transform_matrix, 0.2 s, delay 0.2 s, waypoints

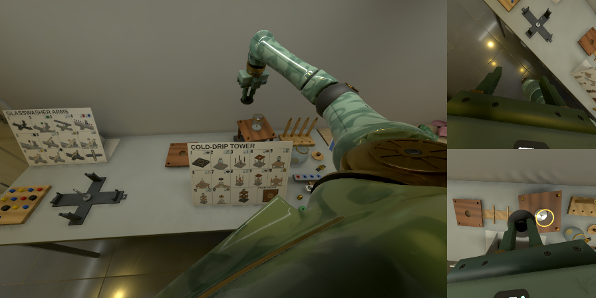R 526 -499 341, 20 -6 -98, -30 -96 -1, 23. L 335 393 501, 38 0 -93, -2 -100 -1, 78. Base. Head -36 49. Camera 95 -47 691, 53 -39 -75, -59 -80 0
right matrix: 0.933 -0.295 0.203 0.526 -0.290 -0.955 -0.055 -0.499 0.211 -0.007 -0.978 0.341; gripper: 0.023
left matrix: 0.927 -0.015 0.375 0.335 -0.016 -1.000 0.000 0.393 0.375 -0.006 -0.927 0.501; gripper: 0.078
base: 0.000 0.000 0.000
head: -0.635 0.852

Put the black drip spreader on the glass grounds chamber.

right matrix: 0.929 -0.306 0.210 0.530 -0.299 -0.952 -0.061 -0.511 0.218 -0.006 -0.976 0.325; gripper: 0.000
left matrix: 0.929 -0.007 0.371 0.335 -0.008 -1.000 0.003 0.393 0.371 -0.006 -0.929 0.501
base: 0.000 0.000 0.001
head: -0.628 0.852
